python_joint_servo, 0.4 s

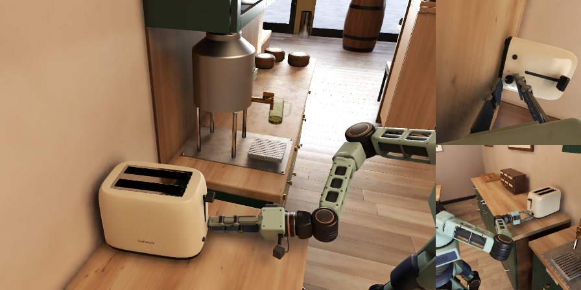R joints 45 107 66 119 -20 -72 161, 653 145 40, 98 12 -18, 10 49 87, 33. Torso joints 418. Camera 445 810 711, 26 -82 -51, -95 -31 1
arm.servo_j([0.789, 1.871, 1.152, 2.079, -0.351, -1.252, 2.802])
arm.gripper.move(0.033)
torso.move(0.418)

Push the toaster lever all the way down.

arm.servo_j([0.788, 1.823, 1.319, 2.227, 0.000, -1.387, 2.707])
